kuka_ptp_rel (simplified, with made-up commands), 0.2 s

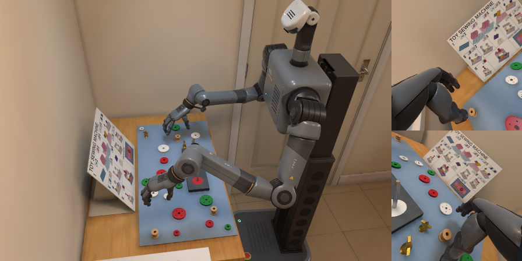R joints -7 26 -13 115 23 -60 1, 508 -245 81, 5 1 -100, 94 33 5, 96, tips 17 -13 122, 29 106 123, 6 107 125, -18 107 121. L joints 12 30 -6 110 23 -77 16, 595 301 203, 4 0 -100, -100 5 -4, 53, tips 17 -12 124, 27 -81 125, 6 -82 125, -16 -82 121. Torso joints 757. Base. Camera 541 1135 1181, -7 -78 -63, -100 8 2

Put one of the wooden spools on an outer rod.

L: PTP_REL {A1 -0.46, A2 -0.18, A3 -0.22, A4 -2.76, A5 -0.05, A6 3.03, A7 -1.07}
L: GRIP(38.4)
L: SET_thumb({thumb_x 0.0, thumb_y -1.3, thumb_z 0.1})
L: SET_index({index_x -0.2, index_y 1.6, index_z 0.0})
L: SET_middle({middle_x 0.0, middle_y 1.8, middle_z 0.0})
L: SET_ring({ring_x 0.5, ring_y 4.0, ring_z 0.0})
